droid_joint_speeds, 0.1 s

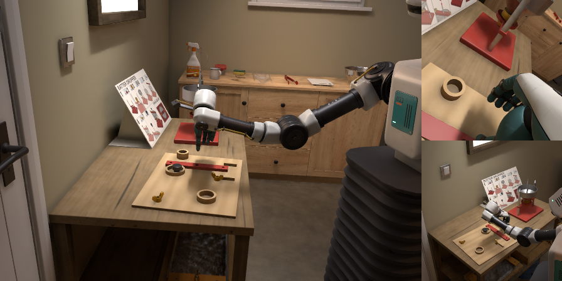R joints 57 9 54 -33 -107 94, 588 -423 93, 6 -3 -100, -33 -94 1, 52, tips 15 13 124, 22 80 126, 4 80 125, -13 81 122, -28 83 110. Torso joints 260. Base. Camera 838 821 595, -21 -91 -36, -98 21 5

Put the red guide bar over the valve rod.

[0.12, -0.13, -0.33, -0.05, 0.08, 0.09, 0.46, 0.000, 0.000, 0.000, 0.000, 0.000, 0.000, 0.000, 0.000, 0.000, 0.000, 0.000, 0.000, 0.000, 0.000, 0.000, 0.000, 0.000, 0.000, 0.00]
